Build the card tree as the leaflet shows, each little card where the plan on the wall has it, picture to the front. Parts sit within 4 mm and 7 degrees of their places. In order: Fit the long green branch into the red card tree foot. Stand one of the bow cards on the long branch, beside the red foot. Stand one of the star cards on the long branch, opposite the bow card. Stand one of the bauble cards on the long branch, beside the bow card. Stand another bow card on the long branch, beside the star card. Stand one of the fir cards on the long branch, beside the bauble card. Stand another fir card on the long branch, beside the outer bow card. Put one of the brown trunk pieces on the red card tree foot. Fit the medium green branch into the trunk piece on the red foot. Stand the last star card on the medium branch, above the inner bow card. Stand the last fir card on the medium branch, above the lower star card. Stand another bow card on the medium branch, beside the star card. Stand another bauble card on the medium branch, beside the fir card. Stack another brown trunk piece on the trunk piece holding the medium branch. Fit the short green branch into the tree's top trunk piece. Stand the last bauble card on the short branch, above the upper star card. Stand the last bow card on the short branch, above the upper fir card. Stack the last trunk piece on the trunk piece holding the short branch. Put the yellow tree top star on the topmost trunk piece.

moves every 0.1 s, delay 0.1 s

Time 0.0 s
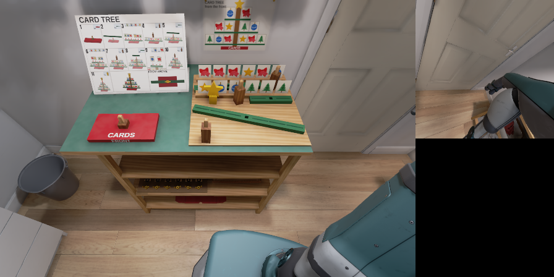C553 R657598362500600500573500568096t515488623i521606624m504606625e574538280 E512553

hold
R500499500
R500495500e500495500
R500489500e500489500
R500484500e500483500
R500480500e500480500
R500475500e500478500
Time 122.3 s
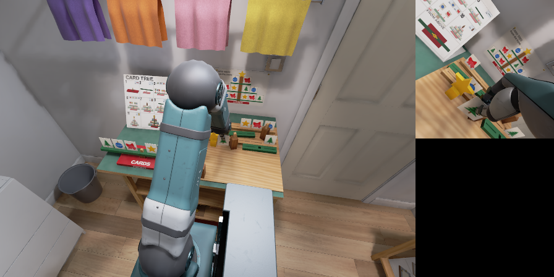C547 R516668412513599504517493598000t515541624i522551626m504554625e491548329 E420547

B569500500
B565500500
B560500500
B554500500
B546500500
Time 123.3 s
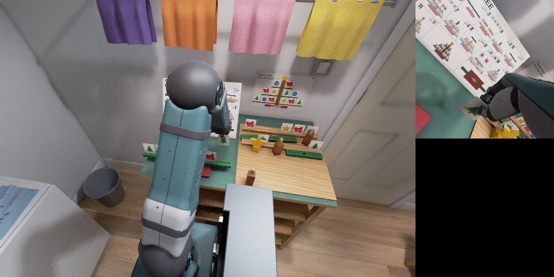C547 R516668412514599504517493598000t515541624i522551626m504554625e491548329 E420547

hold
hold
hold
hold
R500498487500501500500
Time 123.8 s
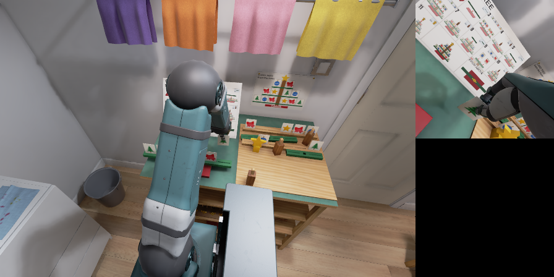C547 R516668412513599504517493598000t516541624i522551626m504554625e491548329 E420547

R500497472500502500500
R500495461500503500500
R500495457499504501500
R500497462499504501500
R501500468
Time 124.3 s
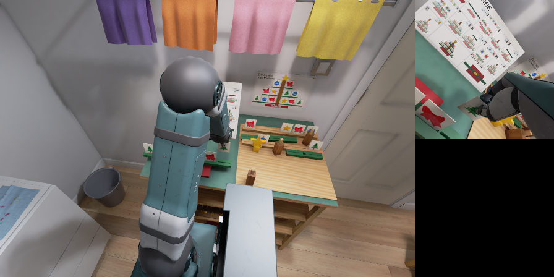C547 R516666400513599504520493598000t516541624i522551626m504554625e490542321 E420547

R501504480499502500500
R501508491
R501509497
R501506499
R500503500
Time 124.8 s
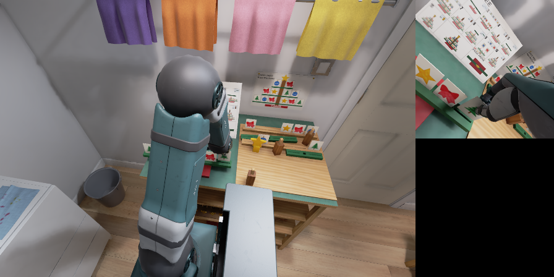C547 R516668388513599503524494597000t516541624i522551626m504554625e490541318 E420547

hold
hold
hold
hold
R501501500
R501503500501500499500
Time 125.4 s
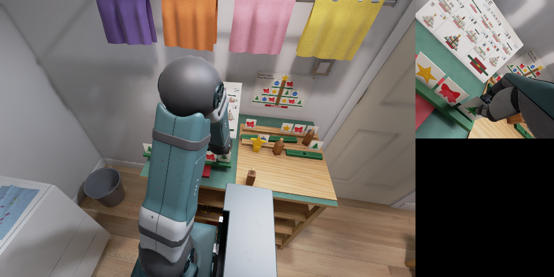C547 R516669388513599503524495597000t516541624i522551626m504554625e490541318 E420547

R501505500
R500505500
R500505500
R500506500
R500506500
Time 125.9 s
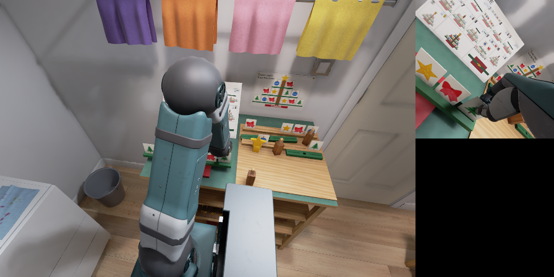C547 R516672388513599503523493597000t516541624i522551626m504554625e491542320 E420547

R500505500
hold
hold
Ri497489495m500496498
hold
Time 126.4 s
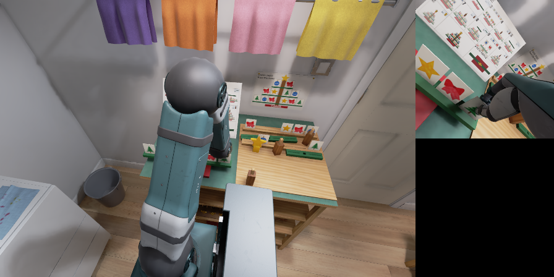C547 R516673388513599503523493597000t516541624i522551626m504554625e492543322 E420547

hold
R500500500500501501500
hold
hold
R500500499t503512496i501492497m500497499
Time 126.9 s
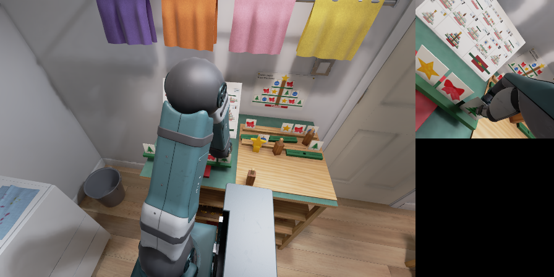C547 R516673388513599503524494597000t515541624i519551625m504554625e492543322 E420547

Rt501504499i500497499m500499500
Rt500499500i499501500m500501500
Rt500497500i499503500m500503500
Rt500495500i499505500m500505500
R500497500t500483499i500518500m500516500
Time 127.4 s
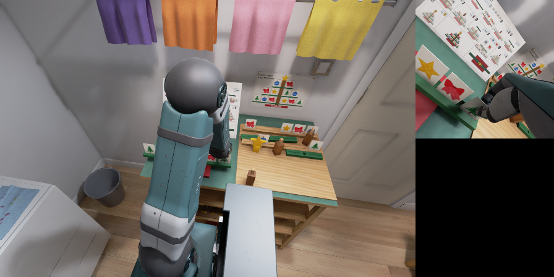C547 R516673388513599503524494597001t514539624i519554626m504556625e492543322 E420547

R500486501t500476500i501522500m500523500
R497475504500499500500i501521500m500517500
R484475515499495500500i502512500m500510500
R471481528499491500500t501496500
R462490537498488500500
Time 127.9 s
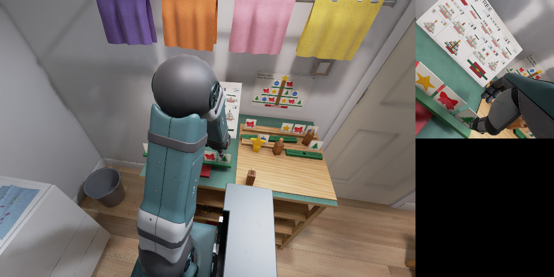C547 R512665393512599503520494598049t514515624i521579626m504578625e488540317 E420547

R459496539498488500500
R458499539499489500500
R458500539499489500500
R457500539499490500500
R457500539499490500500
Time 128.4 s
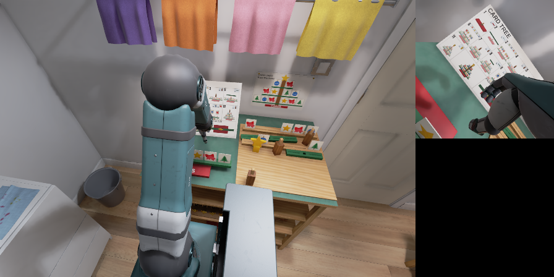C547 R492663412512599503499497600050t515514624i521579626m504579625e482543324 E420547

R457500538499491500500
R459500537499492500500
R466500531499493500500
R475500522500495500500
R485499511
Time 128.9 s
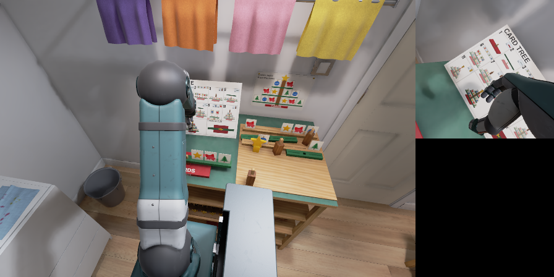C547 R474663430512599502484500599050t515514625i521579626m504579625e476551335 E420547

hold
R498500500500500500500
hold
hold
hold
B496500500
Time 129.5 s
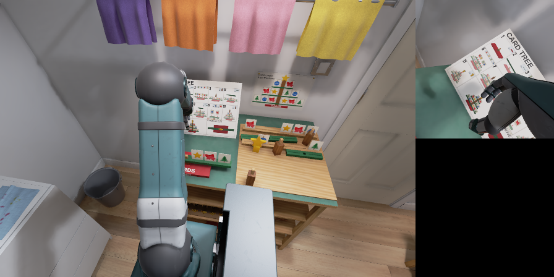C547 R471663432512599502483500599050t515514625i521579626m504579625e474552337 E420547

B488500500
B478500500
B469500500
B460500500
B453500500
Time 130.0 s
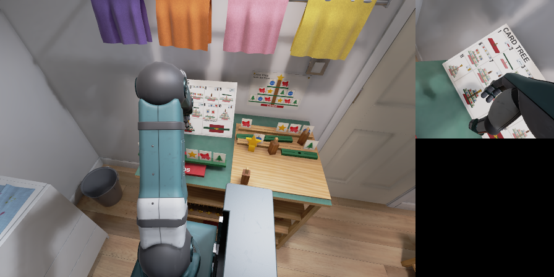C547 R471663432512599502483500599050t515514625i521579626m504579625e474552337 E420547

B446500500
B440500500
B435500501
B431500501
B429500500
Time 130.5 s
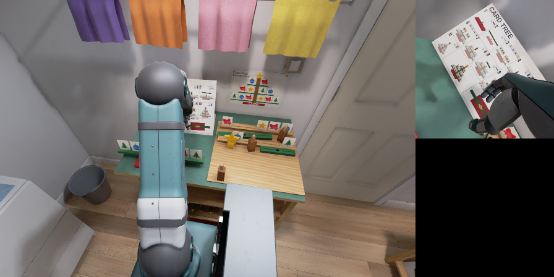C547 R471663432512599502483500599050t515514625i521579626m504579625e474552337 E420547

B427500500
B427500500
B428500500
B430500500
B434500500
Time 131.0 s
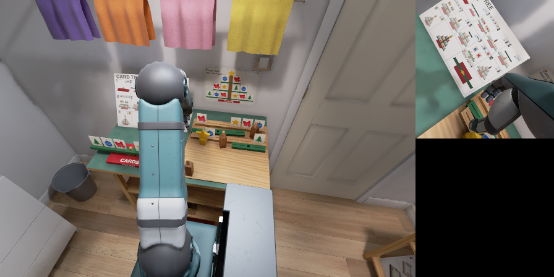C547 R471663432512599502483500599050t515514625i521579626m504579625e474552337 E420547

B439500501
B444500501
B451500500
B458500500
B467500500
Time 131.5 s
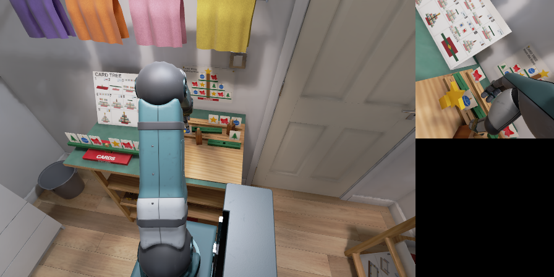C547 R471663432512599502483500599050t515514625i521579626m504579625e474552337 E420547

B475500500
B484500500
hold
hold
hold
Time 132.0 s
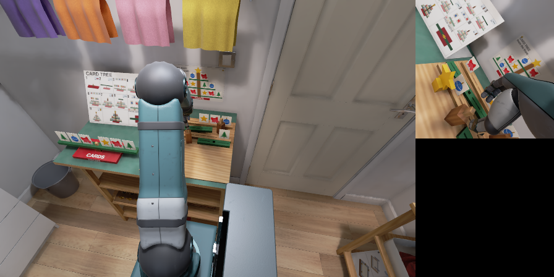C547 R471663432512599502483500599050t515514625i521579626m504579625e473552337 E420547

hold
hold
hold
hold
hold
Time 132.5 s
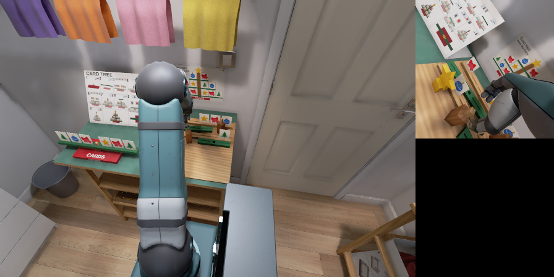C547 R471663432512599502483500599050t515514625i521579626m504579625e474552337 E420547

hold
R500511500
R500524500
R500534501
R500536501
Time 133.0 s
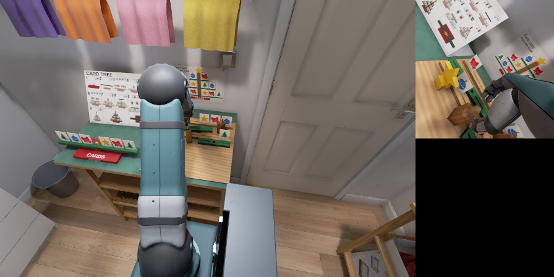C547 R471667432512599502483500599050t515514625i521579626m504579625e474554339 E420547

R500530500
R500521499
R500511499
hold
hold
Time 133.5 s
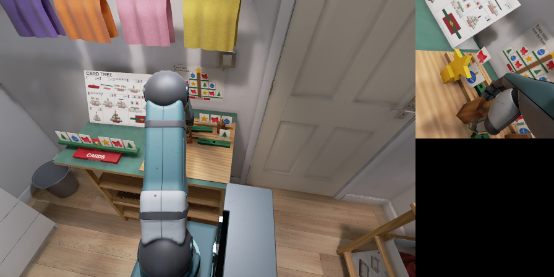C547 R471681432512599502483500599050t515514625i521579626m504579625e474561345 E420547

hold
R500500500t500507500i500495500m500495500
hold
Ri500494500m500495500
Rt500505500i500494500m500495500
Rt500504500i500494500m500495500
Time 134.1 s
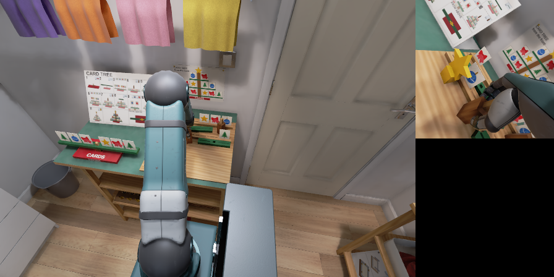C547 R471681432512599502483500599040t515520625i521575626m504574625e474561346 E420547

Rt500504500i500494500m500495500
Rt500504500i500493500m500495500
Rt499500500i500493500m500495500
Ri500499500m500495500
Rt500509498i500494498m500499499
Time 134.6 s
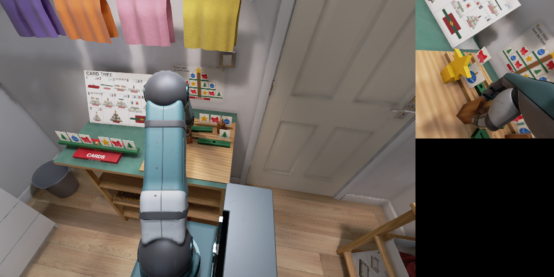C547 R471681432512599502483500599030t515522625i521566626m504567626e474561346 E420547

Rt502518496i499491497m500498499
Rt502524494i499487496m501496498
R502494499500501500500t502522494m501494498
R506484496i500486496m500493498
R516477490500503500500
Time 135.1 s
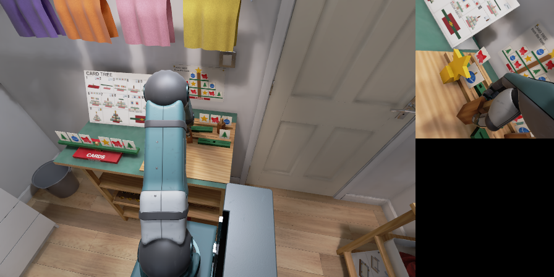C547 R472679432512599502484500599027t515525624i521566626m504567625e474561345 E420547

R529476482500506500500
R539480476500508500500
R543484474500509500500
R545485473499510500500
R545485473499510500500
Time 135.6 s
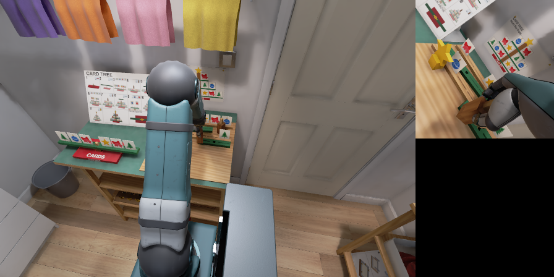C547 R486669423512599501494499600027t515525624i522566626m504567626e480551335 E420547

R545485473500510500500
R545486473500510500500
R541487476499509499500
R533490481499507499500
R521494488
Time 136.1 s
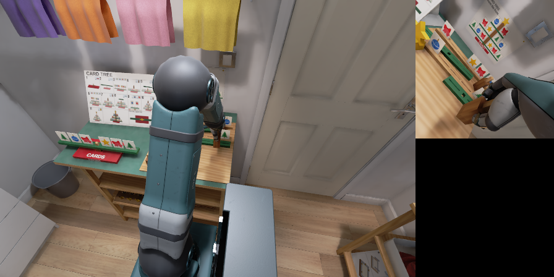C547 R509661408511599499513500599027t515525624i522566626m504567626e487544324 E420547

R511497494500502500500
R504499499500501500500t503521494i499485495
hold
hold
B502500500
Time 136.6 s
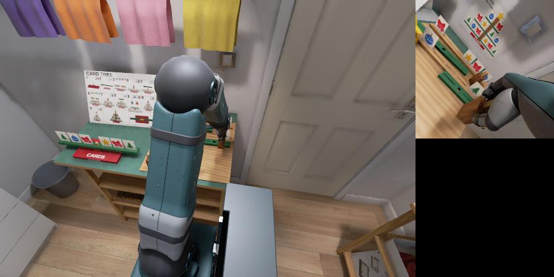C547 R513660406512599499516500599027t515525625i522566626m504567625e488542322 E420547

B506500500
B513500500
B521500500
B529500499
B536500499
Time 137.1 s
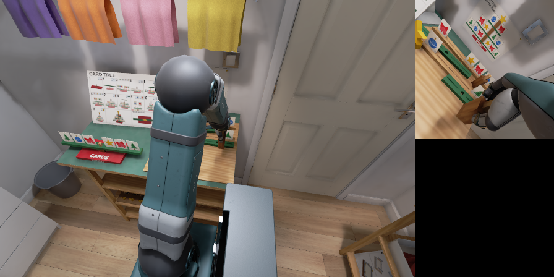C547 R513660406511599499516500599027t515525625i522566626m504567625e489542321 E420547

B542500499
B548500499
B553500499
B558500499
B563500499
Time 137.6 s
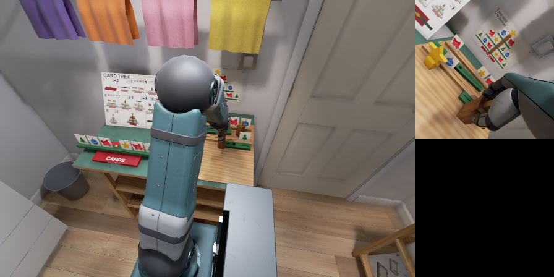C547 R513660406512599499516500599027t515525625i522566626m504567625e488542322 E420547

B567500499
B571500499
B573500499
B574500499
B574500498
